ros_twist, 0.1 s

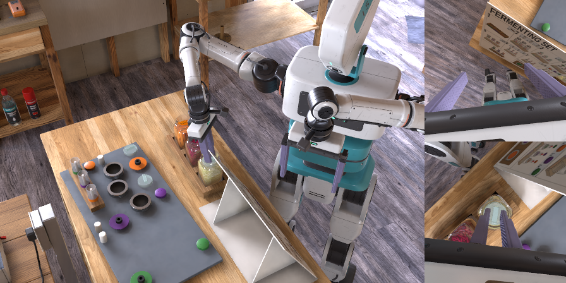R 253 -359 132, 0 18 -98, 100 3 0, 22. L 440 18 375, 0 0 -100, 0 -100 0, 128. Base. Camera 1362 165 1374, -66 -30 -69, -41 91 -1

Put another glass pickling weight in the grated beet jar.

right_twist: {linear: {x: -0.001, y: 0.000, z: 0.013}, angular: {x: 0.00, y: 0.00, z: 0.00}}
right_gripper: {position: 0.026}
left_twist: {linear: {x: 0.000, y: 0.000, z: 0.000}, angular: {x: 0.00, y: 0.00, z: 0.00}}
left_gripper: {position: 0.128}
cmd_vel: {linear: {x: 0.000, y: 0.000}, angular: {z: 0.00}}
